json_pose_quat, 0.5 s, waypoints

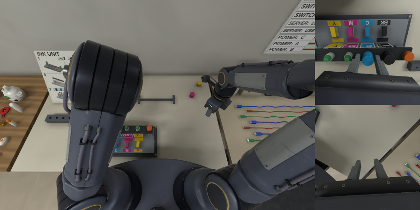R 375 -247 972, 0 0 -100, 68 -73 0, 35. L 328 202 908, 0 0 -100, 11 99 0, 38. Base. Head 0 57. Camera 42 -1 1546, 54 0 -84, 0 -100 0
{"right": {"position": [0.375, -0.247, 0.972], "rotation": [0.001, 0.930, 0.368, -0.002], "gripper": 0.035}, "left": {"position": [0.328, 0.202, 0.908], "rotation": [0.001, 0.053, 0.999, 0.002], "gripper": 0.038}, "base": [0.000, 0.000, 0.000], "head": [-0.002, 0.999]}

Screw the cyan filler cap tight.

{"right": {"rotation": [0.002, 0.930, 0.368, -0.002]}, "left": {"rotation": [0.001, 0.071, 0.997, 0.002], "gripper": 0.023}}
